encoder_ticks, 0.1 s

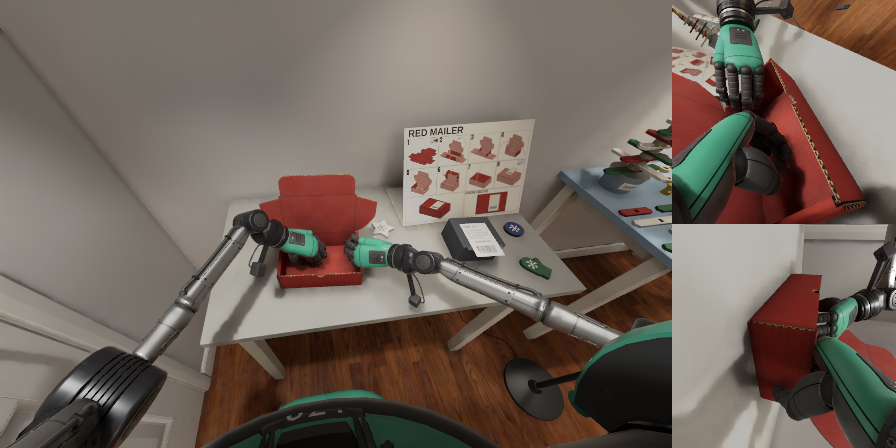R joints 19 49 -51 97 88 -12 -109, 492 -135 35, 79 7 -60, -5 100 6, 4, tips 17 40 122, 22 58 124, 4 58 124, -13 58 122, -27 57 108. L joints 30 12 -34 75 57 -72 -72, 473 13 19, 11 -2 -99, 6 100 -2, 0, tips 18 -51 115, 20 -61 122, 4 -68 123, -13 -78 122, -27 -80 109. Torso joints 331. Base. Head -8 46. Camera 99 -11 606, 65 -10 -75, -14 -99 1
2262,2607,1473,3149,3047,1911,811,4,17,40,122,22,58,124,4,58,124,-13,58,122,-27,57,108,2387,2187,1659,2898,2701,1234,1228,0,18,-51,115,20,-61,122,4,-68,123,-13,-78,122,-27,-80,109,331,0,0,2048,1957,2571

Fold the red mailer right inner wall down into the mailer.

2260,2614,1471,3162,3022,1917,838,3,17,39,122,22,59,124,4,59,124,-13,59,122,-27,58,108,2384,2188,1659,2894,2703,1238,1221,31,16,-23,124,20,-76,125,4,-78,125,-13,-81,122,-27,-83,109,331,0,0,2048,1957,2571
